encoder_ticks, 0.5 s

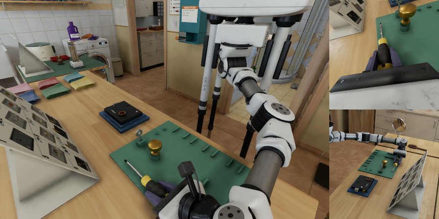R joints -40 81 81 49 43 95 92, 853 3 30, -19 -85 -50, -98 22 0, 33. Torso joints 598. Base. Camera 1050 165 435, -70 -48 -52, -56 83 -1
1587,2965,2969,2603,2535,3125,3094,33,598,0,0,2048

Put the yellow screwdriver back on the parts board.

1591,2959,2970,2595,2538,3126,3102,0,598,0,0,2048
